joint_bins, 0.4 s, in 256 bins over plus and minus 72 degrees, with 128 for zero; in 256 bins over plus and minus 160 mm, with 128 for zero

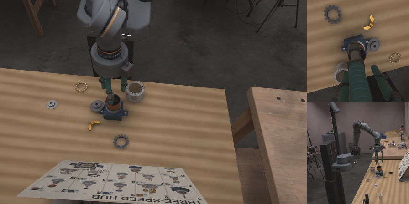R joints -21 15 2 130 -15 56 -35, 449 85 153, 0 0 -100, 45 -89 0, 62. Torso joints 776. Base. Camera 868 162 795, -52 9 -85, -3 99 12

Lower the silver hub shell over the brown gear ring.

118 124 109 140 125 137 126 178 128 128 128 128
